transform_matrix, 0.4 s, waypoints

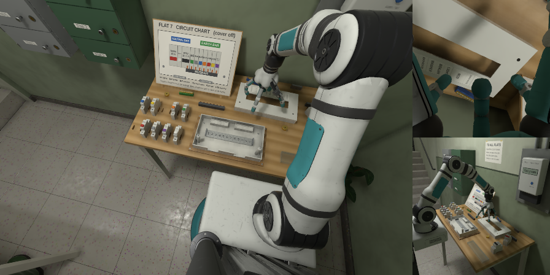R 606 77 104, 0 0 -100, 49 87 0, 115, tips 0 -118 127, 103 -33 136, 33 46 147, 13 -17 93, -54 -18 147. Base. Camera 3 201 760, 43 10 -90, 23 -97 0
matrix: -0.874 0.486 0.001 0.606 0.486 0.874 0.003 0.077 0.000 0.003 -1.000 0.104; gripper: 0.115; thumb: 0.000 -0.118 0.127; index: 0.103 -0.033 0.136; middle: 0.033 0.046 0.147; ring: 0.013 -0.017 0.093; little: -0.054 -0.018 0.147
base: 0.000 0.000 0.000

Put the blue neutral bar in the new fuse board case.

matrix: -0.593 0.805 0.021 0.691 0.805 0.594 0.000 0.095 -0.012 0.017 -1.000 0.071; thumb: 0.000 -0.118 0.128; index: 0.104 -0.033 0.136
